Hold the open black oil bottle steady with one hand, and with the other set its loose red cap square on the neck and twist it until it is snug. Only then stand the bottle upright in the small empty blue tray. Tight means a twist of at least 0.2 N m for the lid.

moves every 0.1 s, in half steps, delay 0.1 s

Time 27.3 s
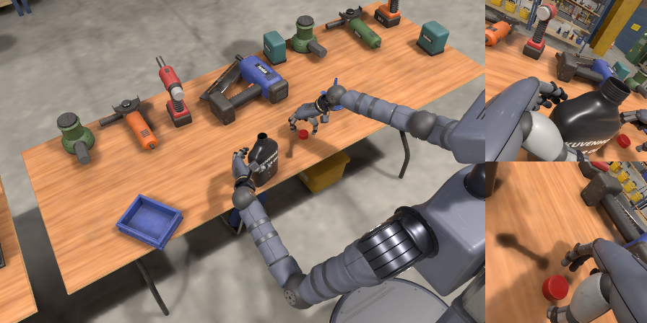C551 R544806535500600500406500533059t515510625i524584626m506584625r490540566l479539559e630748481 L499781482558544569575505434084t515502624i521404625m504402625r488402622l472404606e527783365

R500516500t500504500m500498500 L514512516t500497500i500503500m500503500r500503500
R500514500t500512499i500493500m500493499r500500498l500500498 L511508513t500494500m500502500r500502500
R500508500t500503500i500499500m500498500r500499500l500499500 L506504508t500486500i500506501m500504500r500501500
Rt500498500m501500500l500500501 Lt500501500i500501500m500503500
Rr500500501 Lm500503500
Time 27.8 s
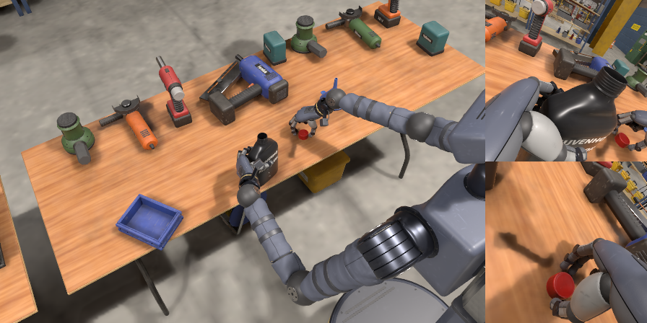C551 R544809535500600500406500533048t515517624i524580626m506580625r490540566l479539559e628748480 L502783485558544569575505434069t515492625i521409626m504406625r488406622l472406607e529784367

Rt500503500i500495500m500496500 Lt500500499i500501499m500504500r500504500l500510502
Rt500505500i500492500 Lt500492499i500510499m500511500r500512500l500511502
Ri500495500m500495500 Li500511500m500512500r500512500
Rt500504500i500494500m500495500 Lt500498500i500503500m500502500r500507500l500501500
Rt500504500m500495500 Lt500490500i500506500m500503500r500503500l500501500
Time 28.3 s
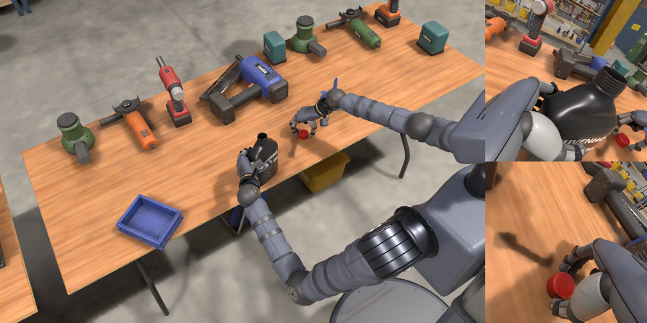C551 R544809535500600500406500533041t515519625i524574626m506575625r490540566l479539560e628748480 L502783485558544569575505434057t515490624i521418625m504417625r488418622l472416609e529784367

Rt500503500i500497500m500499500l500500499 Lt501481498i500509499m500504499
Rt500510498i500494499m500496499r500500498l500500498 Lt501476496i500513499m500508499r500504500l500504500
Rt501517496i499491498m500493498r500500497l501500497
Rt501514497i499492498m500494498 Lt501479496i500514498m500507499l500505500
Rt501513497i499491498m500494498r500500497l501501497 Li499515498
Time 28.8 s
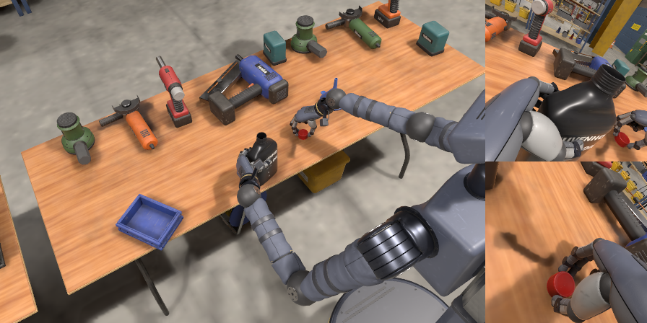C551 R544809535500600500406500533032t515524624i524571625m506572625r490540564l479539557e628748480 L502783485558544569575505434051t516484624i521418625m504418625r488419622l472420609e529784367

Rm500494498r500500497
Rt502514497l500500498 Lt501478496r500504499
Rr500500497l500500498
hold
Rr500501497l500501498
R500494500 L502498501
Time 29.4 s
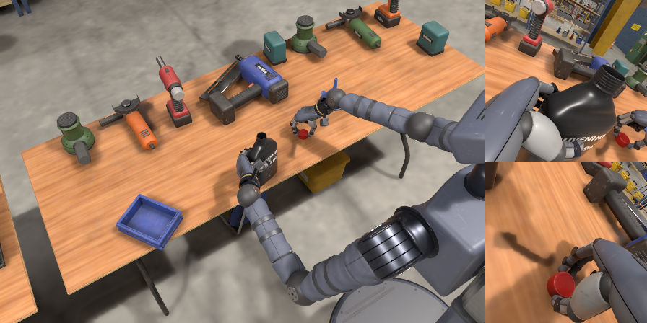C551 R544809535500600500406500533032t515523624i524570625m506571625r490540559l479540554e628748480 L502783485558544569575505434051t516485624i520419625m504419625r487420621l472422609e529784367

R500468500500496500500r500501498l500501498 L507486504
R500438500500494500500e519480522 L518474509
R500412500500492500500 L534474519
R502402499500490500500r499501499l500501499 L549488527
R501396498500490500500 L554496531
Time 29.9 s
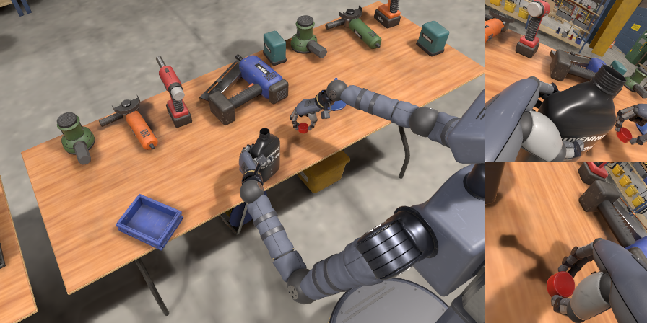C551 R544795535500600501404500528032t515523624i524570625m506571625r490541557l478541552e633743485 L507779488558544569575505434051t516485624i520419625m504419625r487420621l472422609e531785370

R500396500498490499500 L553498533
R501396498498488499500r500502499 L553498533
R500396494500486500500 L554498531
R499398489500480500500 L556498531t500478496i501514499e520504520
R498402485500474500500 L554498531e510500517
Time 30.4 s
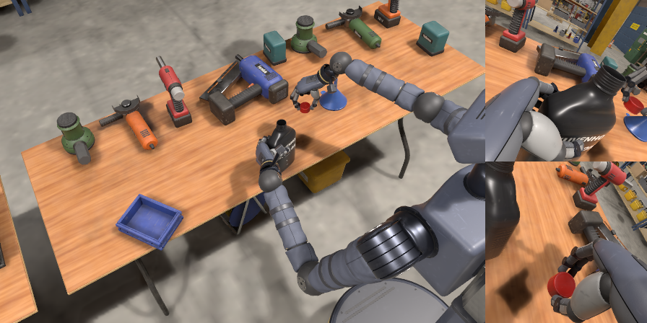C551 R544767534500600501401500517032t516523624i524570625m506571625r490543556l478542551e632731489 L522779497558544569575505434051t516485624i520419625m504419625r487420621l472422609e538787376

R495414478500470500500 L552498530e502496515
R493432471498466499500 L552500530e496494514
R492452467498464499500 L545502526e493494512
R492470467500464500500 L536504520e493494511
R492486467500466500500 L525508515e493496504
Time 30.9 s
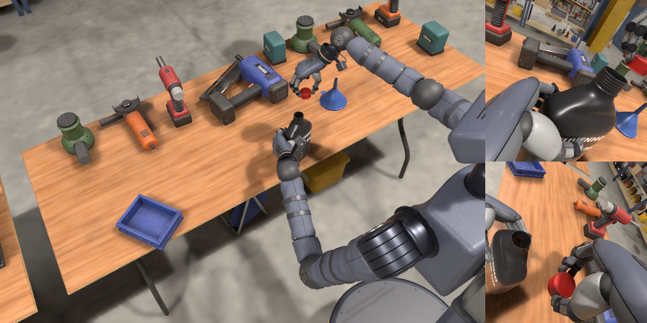C551 R542749528500600500401500487032t516523624i524570625m506571625r490543556l478542551e626720488 L535779505558544569575505434051t515485624i521419625m504419625r487419621l472422609e538785380

R493494465500466500500 L516514508e496496501
R493498463501464498500 L507516504
R493498465500464500500 L502514501
R493500465500464500500
R493504465500466500500 L501502498
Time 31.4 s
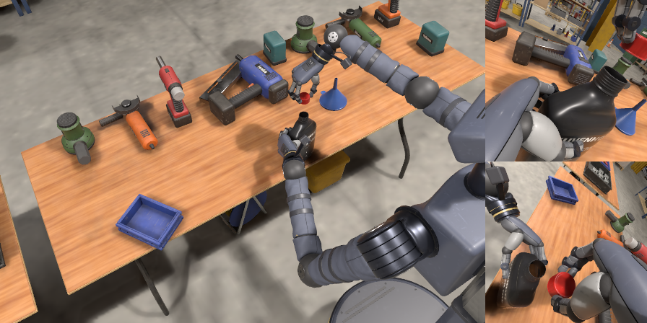C551 R540747518500600500411500455032t516523624i524570625m506571625r490543556l478542551e619715484 L538783507558544569575505434051t515485624i521419625m504419625r487419621l472422609e538785380

R494510467501470498500e481482485
R494514469498476499500e487490488
R496516476498484499500t501515496e491500494
R496516482500488500500t501514497e495506497
R498510491e499502502
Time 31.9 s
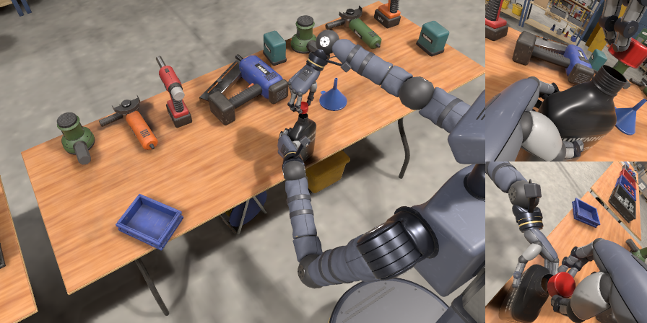C551 R539750510500600500423500436032t516524624i524570625m506571625r490543556l478542551e616714481 L538783507558544569575505434051t515485624i521419625m504419625r487419621l472422609e538785380

Re502504501
hold
hold
R502500499
R503502497
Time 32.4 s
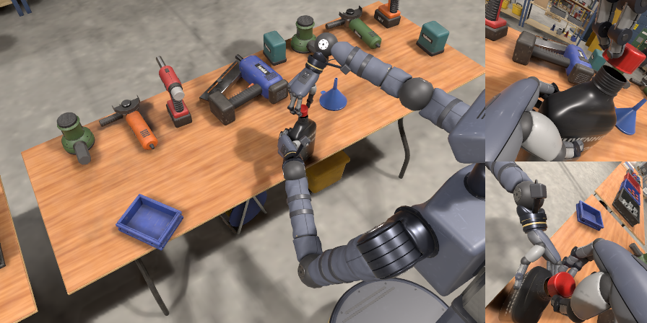C551 R539751510500600500424500435032t516524624i524570625m506571625r490543556l478542551e616715482 L538783507558544569575505434051t515485624i521419625m504419625r488419621l472422609e538785380

R507506498
R509506496
R507508498
R502510499
R500510500
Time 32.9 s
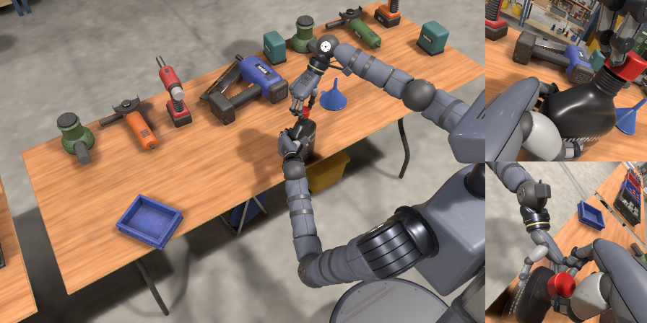C551 R540753509500600500424500435032t516524624i524570625m506571625r490543556l478542551e619718484 L538783507558544569575505434051t515485624i521419625m504419625r488419621l472422609e538785380

R500512500
R500514500t501515496i498492498
R500516500t502518496i498491498m500493499
R500520500t502521495i498491498m500492499
R500524500t502522494i499491498
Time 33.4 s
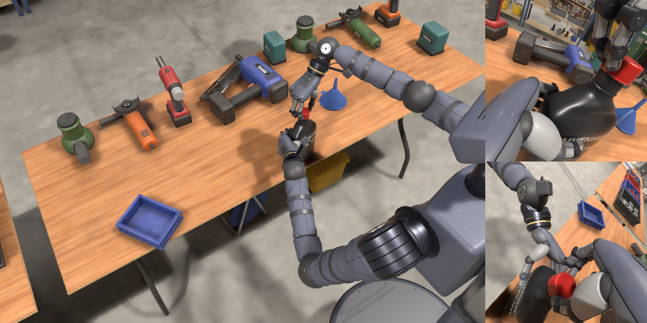C551 R540754509499600500424500435032t515523624i524569625m506570624r490543556l478542551e620719484 L538783507558544569575505434051t515485624i521419625m504419625r487419621l472422609e538785380

R500526500m500493498
R499500502
hold
hold
R501502498500500500500 L498500499
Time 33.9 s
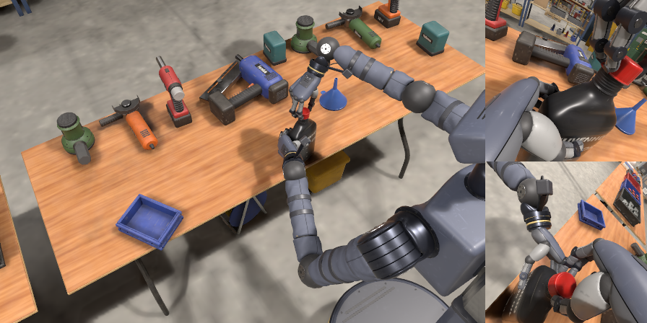C551 R540755509500600500424500435032t516523624i524569625m506571625r490543556l478542551e619719484 L538783507558544569575505434051t515485624i521419625m504419625r488419621l472422609e538785380

hold
hold
Rt501518495i498491498m500493498
R502504501
R502508501 Lt501478496i499514498r501503500
